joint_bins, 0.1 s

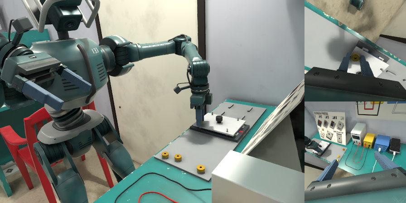R joints 55 62 -15 141 -101 87 33, 395 -195 1112, 70 40 -59, 52 -85 4, 110. L joints 94 58 -105 108 -91 79 -114, 436 273 854, 0 0 -100, -28 96 0, 30. Torso joints 338. Base. Camera 810 -392 1234, -64 68 -35, 75 65 -10

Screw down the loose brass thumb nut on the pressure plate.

128 128 128 128 128 128 128 255 126 128 130 128 127 129 176 70 128 128 128 128
